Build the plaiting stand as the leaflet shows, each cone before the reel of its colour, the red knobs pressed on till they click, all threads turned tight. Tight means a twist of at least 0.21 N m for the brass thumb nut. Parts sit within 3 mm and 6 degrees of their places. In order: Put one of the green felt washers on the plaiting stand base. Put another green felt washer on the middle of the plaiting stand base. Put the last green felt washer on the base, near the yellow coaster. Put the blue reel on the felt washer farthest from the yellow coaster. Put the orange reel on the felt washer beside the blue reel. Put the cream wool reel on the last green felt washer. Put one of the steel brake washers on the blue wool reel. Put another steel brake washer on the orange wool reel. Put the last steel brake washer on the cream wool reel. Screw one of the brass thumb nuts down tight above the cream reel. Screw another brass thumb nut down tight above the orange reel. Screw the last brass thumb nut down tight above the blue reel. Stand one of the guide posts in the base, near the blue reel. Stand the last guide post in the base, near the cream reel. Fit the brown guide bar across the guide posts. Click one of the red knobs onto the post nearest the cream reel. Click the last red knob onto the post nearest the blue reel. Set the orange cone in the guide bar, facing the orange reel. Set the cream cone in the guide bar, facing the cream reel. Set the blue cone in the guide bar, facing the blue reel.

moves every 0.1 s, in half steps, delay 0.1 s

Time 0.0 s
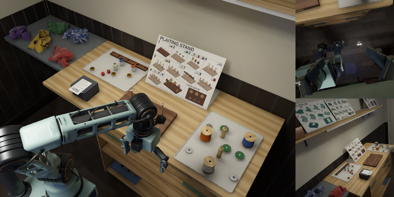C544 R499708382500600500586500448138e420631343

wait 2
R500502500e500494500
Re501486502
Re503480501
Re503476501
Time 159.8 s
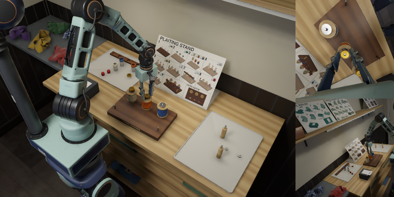C544 R500743505500600500433500426038e452607471

R500500500500384500500
R500500500500384500500
R500500500500386500500
R500500500500386500500
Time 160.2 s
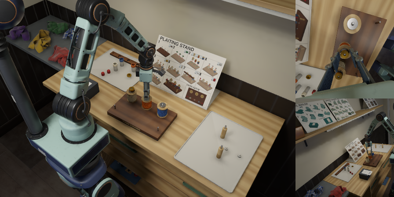C544 R500743505500600500515500401038e457606466

R500500500500386500500
R500500500501384502500
R500500500501382502500
R500500500500384500500
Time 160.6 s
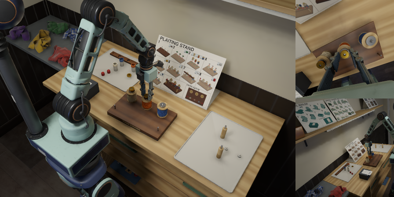C544 R500743505500600500585500447038e462606461

R500500500500386500500
R500500500500388500500
R500500500500384500500
R500500500500384500500
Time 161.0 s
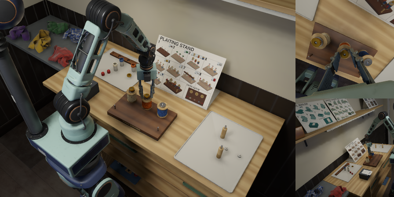C544 R500743505500600500598500520038e466607458

R500500500500384500500
R500500500500384500500
R500500500501384502500
R501500502501386502500
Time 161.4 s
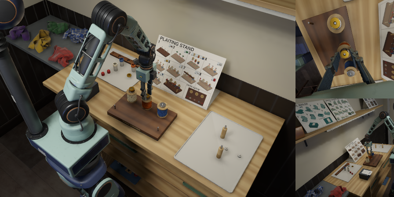C544 R500743505500600500547500589038e471608453

R500500500502384499500
R500502500502384499500
R500500500500384500500
R501500502500392500484
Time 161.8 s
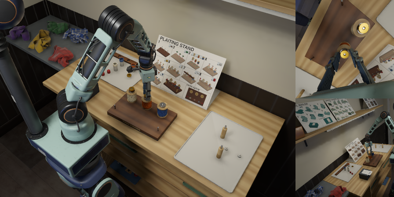C544 R500743505500600500463500593038e477610448

R500500500500434500500
R500500500500476500500
hold
hold
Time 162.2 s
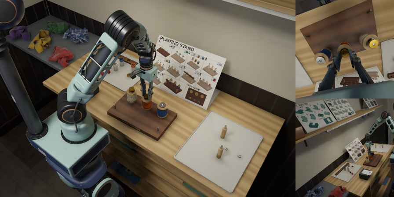C544 R500743505500600500421500562027e481612445

R500500500500502500493
hold
hold
R499500498500544500500
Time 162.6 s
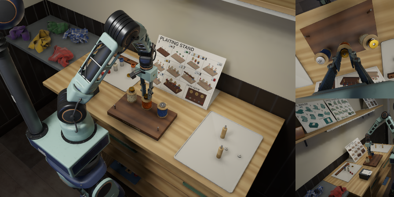C544 R500743505500600500422500562027e481612445

R499500498500588500500
R499500498500604500500
R500500500500606500500
R498500501500606500500
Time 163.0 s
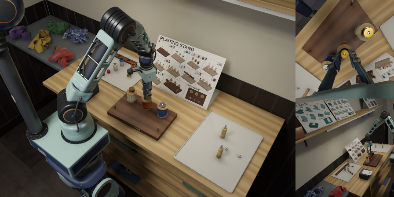C544 R500743505500600500472500596027e476609449

R498500501500604500500
R498500501500604500500
R498500501500606500500
R499500503500606500500
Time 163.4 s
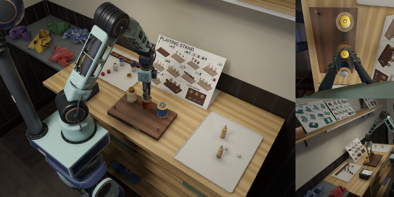C544 R500743505500600500540500592027e472608453

R499500503500604500500
R499500503500604500500
R499500503500604500500
R501500502500604500500
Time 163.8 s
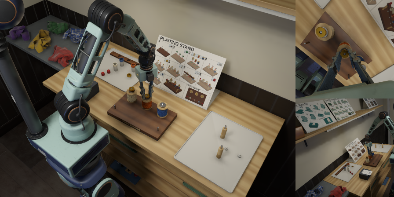C544 R500743505500600500594500535027e467607457

R502500504500604500500
R502500504500604500500
R502500504500606500500
R502500504500606500500
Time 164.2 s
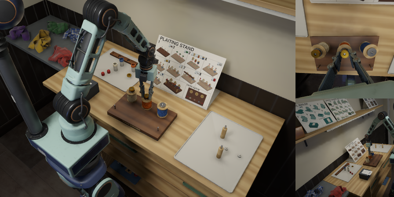C544 R500743505500600500591500459027e462606461

R503500503500606500500
R503500501500604500500
R503500501500604500500
R503500501500604500500
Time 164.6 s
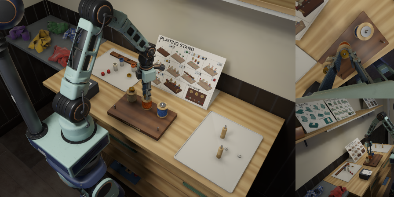C544 R499743505500600500524500403027e456607467

R504502500499604498500
R504500498499606498500
R504500498499606498500
R504500498499604498500
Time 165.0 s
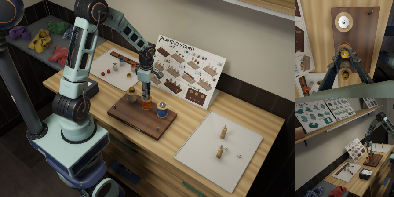C544 R499743505499600500457500410027e453607470

R504502498500606500500
R503502497500606500500
R501502497497598499500
R501500497497574499500
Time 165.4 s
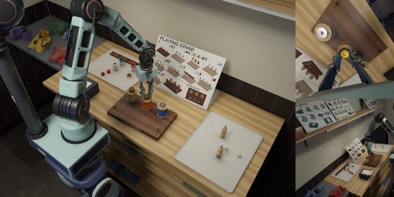C544 R500743506500600501403500476027e447609476

R501500497498546501500
R501500497498532501500
R501500497498530501500
R501500497500530500500
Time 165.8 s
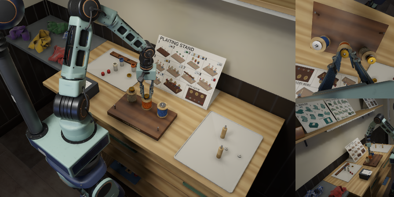C544 R500743506500600501401500511027e445610478

R500500496500528500500
R500500496498520501500
R501500497498514501500
R501500497500512500500
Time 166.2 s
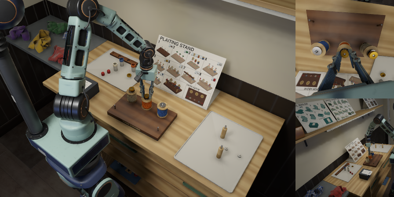C544 R500743506500600501404500527027e444610479

R501500497500512500500
R501500497499510498500
R500500500500500500500
hold
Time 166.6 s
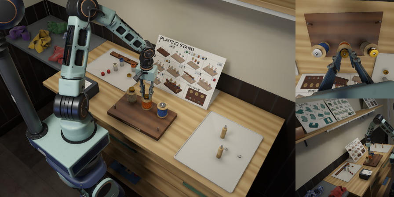C544 R500743505500600501406500534027e443611479

hold
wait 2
R500500500500498500513
hold
hold
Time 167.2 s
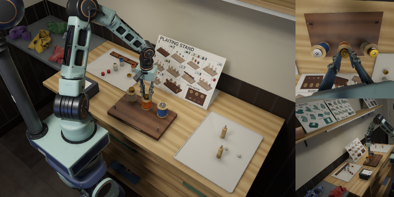C544 R500743505500600501406499533031e443611479

R500500500
hold
R500486500500498500500
R499466503500496500500
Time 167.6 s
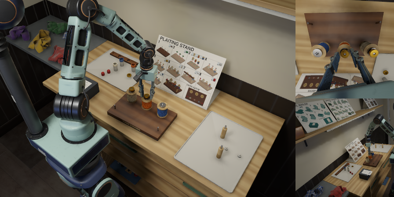C544 R500743505500600501405499533040e443610478

R494454516500482500500
R488456533500462500500
R479476554500440500500
R473500570500420500500
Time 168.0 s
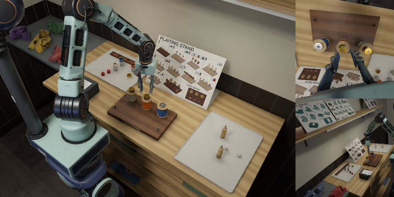C544 R498734509500600501402500519040e441607475

R469516576500410500500
R467520581500406500500
R466522584500404500500
R467524586502402499500
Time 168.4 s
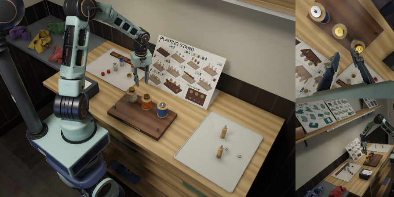C544 R492736525499600500411500455040e442610479

R468522583502404499500
R469520580502406499500
R466522584502402499500
R467524586503402501500
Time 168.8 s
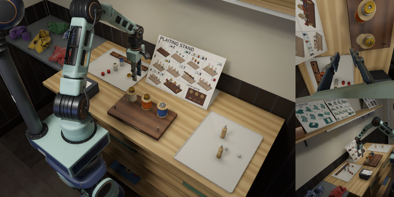C544 R485741543500600500464500407040e444617487

R469522585503404501500
R468522583502402499500
R467524581502406499500
R468526579501410502500
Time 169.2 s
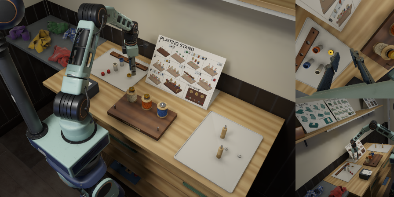C544 R478746562500600500536500407040e448627495

R475532565501426502500
R482542549502442499500
R488542529502466499500
R494536511503486501500
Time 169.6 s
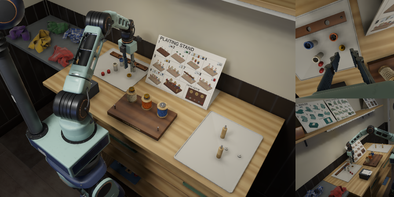C544 R472753576500600499581499441040e451639503

R499522503
hold
hold
hold
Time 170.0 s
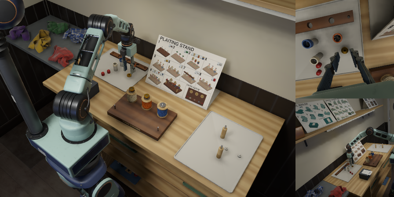C544 R471758578499600500584500446040e452643505

R502514499
R501528502
R501538502
R501536502
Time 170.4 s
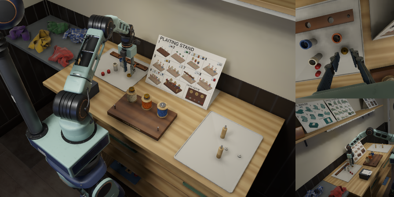C544 R471762578499600500584500446040e452646506

R500528500
R500518500
hold
hold
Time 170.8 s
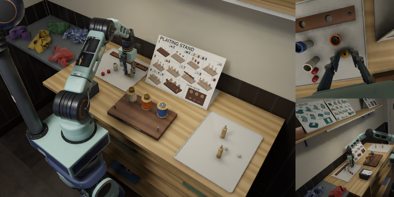C544 R471767578499600500584500446040e452648507

R500500500
R500500500499500498500
hold
hold
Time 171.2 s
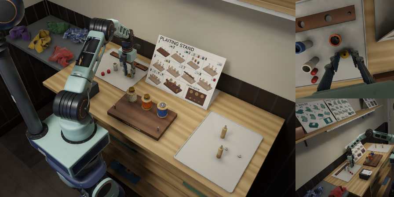C544 R471768578500600500584500446040e452649507

R500500500500500500483
hold
hold
hold
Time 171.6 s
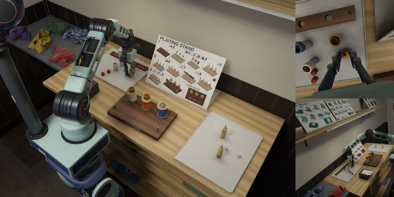C544 R471768578500600500584500446028e452649507

hold
R500500500500500500494
R500498500
R501480497500498500500
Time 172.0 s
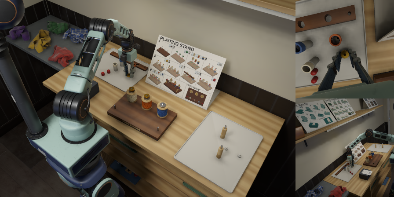C544 R471768578500600500584500446027e452649507

R506458489500490500500
R521440463500466500500
R539436434500438500500
R551444409499416503500
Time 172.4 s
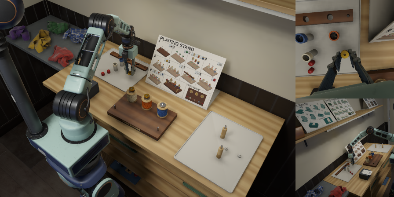C544 R474758572501600501592499462027e453641503

R558454395498404501500
R561460392498400501500
R561462392498400501500
R563462391498398501500
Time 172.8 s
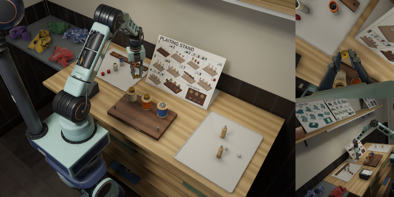C544 R489747547500600501591499541027e467622481

R563460391497398499500
R562460394497398499500
R563462391498396501500
R563462391496398502500
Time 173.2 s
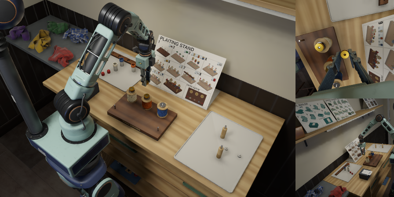C544 R502738523500600501537499593027e475613460

R561462392498398501500
R557464398498402501500
R554466406498410501500
R545474422498426501500
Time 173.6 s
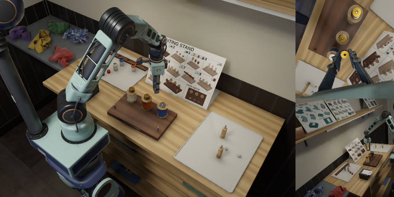C544 R513731503500600500473500596027e478609445

R535482440500442500500
R523492462499462498500
R512498477499478498500
R505502491498490501500
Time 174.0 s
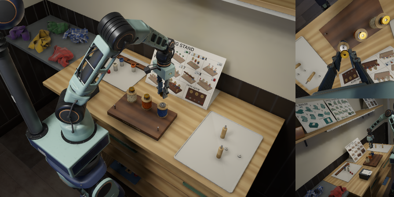C544 R520728492500600500439500579027e478607433

hold
R500500500500500500500
R500500500
hold
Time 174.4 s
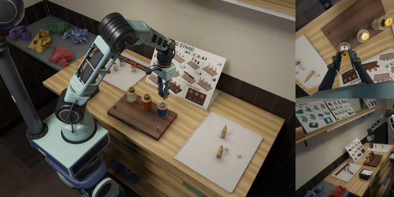C544 R521728491500600500437500578027e479608433

R500502500
R500518500
R499534498
R499544498
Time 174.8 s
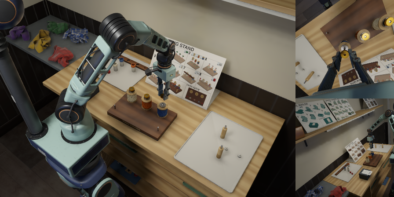C544 R521731491500600500438500578027e479608433

R499544498
R500536500
R500524500
R500516500
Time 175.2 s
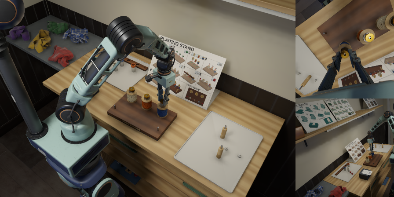C544 R521740491500600500438500578027e484612435

R500512500500506500500
R500508500500544500500
R500502500500586500500
R500502500500606500500
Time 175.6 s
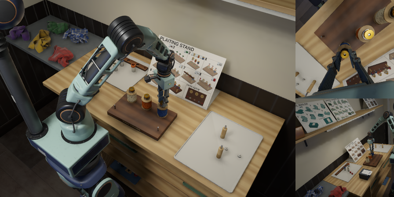C544 R521742491500600500457500590027e485612437

R500502500500608500500
R500502500500608500500
R500502500500608500500
R500502500498610501500
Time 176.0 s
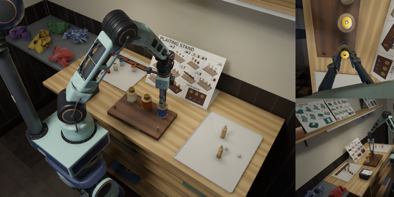C544 R521742491500600501536500593027e480610443

R500502500498608501500
R502502499500608500500
R499500498500608500500
R499500498498606501500
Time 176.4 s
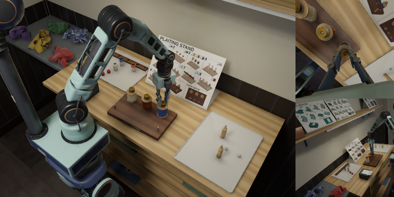C544 R521742491500600501596500527027e475609450

R499502498498608501500
R499502498498610501500
R499502498498608501500
R499502498498610501500
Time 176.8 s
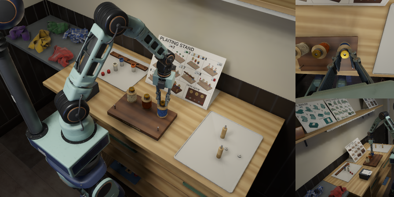C544 R521742491500600500586500449027e471608456

R499502498500610500500
R499502498500608500500
R499502498499608503500
R499502498499610503500
